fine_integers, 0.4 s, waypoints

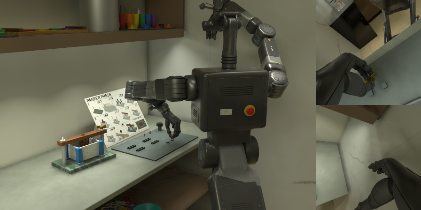R 567 -116 1407, 0 0 -100, 100 0 0, 96, tips 15 -12 123, 21 106 124, 4 106 125, -13 107 122, -28 104 102. L 458 138 869, 0 0 -100, 71 71 0, 6, tips 15 -37 124, 24 -59 125, 6 -57 125, -10 -41 58, -22 -41 52. Base. Camera -1399 559 1515, 96 -18 -24, -18 -98 -1
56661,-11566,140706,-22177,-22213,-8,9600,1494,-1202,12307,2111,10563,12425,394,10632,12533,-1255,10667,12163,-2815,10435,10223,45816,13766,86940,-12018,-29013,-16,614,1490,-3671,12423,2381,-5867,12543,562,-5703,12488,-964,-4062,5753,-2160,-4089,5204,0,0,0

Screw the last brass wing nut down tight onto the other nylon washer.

56576,-11408,140755,-22190,-22223,-2,9600,1492,-1200,12307,2112,10562,12425,393,10631,12533,-1256,10666,12164,-2816,10434,10224,43289,20193,91119,-4609,-31065,-48,0,1790,-5771,11623,2181,-4667,12143,592,-4701,12093,-1061,-4185,5627,-2139,-4113,5133,0,14,0
